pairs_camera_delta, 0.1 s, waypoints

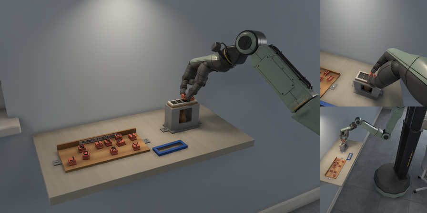R 89 -47 1041, -46 85 23, -42 -44 79, 5, tips 21 38 149, 21 73 151, 9 52 82, -13 50 72. Base. Camera 511, 1 -91 -41

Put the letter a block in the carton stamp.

position x=+0 y=+8 z=+4 rotation rx=-0.5 ry=+0.1 rz=+0.1 grip=-5 thumb thumb_x=+1 thumb_y=+5 thumb_z=-1 index index_x=+1 index_y=-6 index_z=-2 middle middle_x=+0 middle_y=+0 middle_z=+0 ring ring_x=+0 ring_y=-1 ring_z=+0 | base forward=+1 left=+0 turn_left=+0.0
